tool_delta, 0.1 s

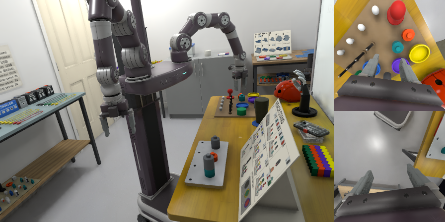R -235 380 800, -1 100 -1, 100 1 1, 94. L 449 508 1537, 1 100 0, 93 0 36, 58. Base. Camera 1364, -5 37 93, 99 13 0

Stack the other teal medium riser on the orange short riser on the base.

R499499501500500500500 L499499499500500500500 B497530500
